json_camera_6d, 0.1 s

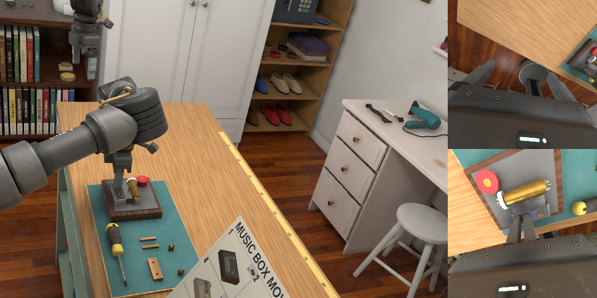R -302 96 1365, -20 84 51, 27 54 -79, 8. L -439 -256 1496, -20 84 51, 58 52 -63, 110. Base. Camera 910, 20 -84 -51
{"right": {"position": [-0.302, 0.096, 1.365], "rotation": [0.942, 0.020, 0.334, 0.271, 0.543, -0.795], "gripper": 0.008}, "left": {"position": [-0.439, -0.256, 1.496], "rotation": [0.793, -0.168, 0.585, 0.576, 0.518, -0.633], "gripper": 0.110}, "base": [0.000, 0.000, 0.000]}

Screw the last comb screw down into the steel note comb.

{"right": {"position": [-0.302, 0.095, 1.365], "rotation": [0.942, 0.306, -0.137, -0.270, 0.450, -0.851], "gripper": 0.000}, "left": {"position": [-0.439, -0.256, 1.496], "rotation": [0.793, -0.168, 0.585, 0.576, 0.518, -0.633], "gripper": 0.110}, "base": [0.000, 0.000, 0.000]}
